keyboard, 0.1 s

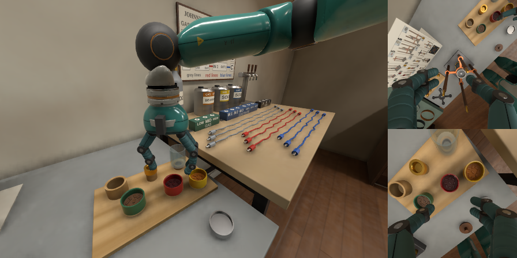R -56 198 249, 0 100 1, 100 0 -4, 67, tips 0 -43 146, 12 42 147, -12 41 147. L -368 -88 107, 0 100 0, 97 0 -22, 51, tips 0 35 146, 12 -34 147, -12 -33 147. Base. Head -41 23. Camera 1073, 0 39 92, 100 0 0

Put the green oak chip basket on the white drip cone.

R> a23 f7 s5 q1
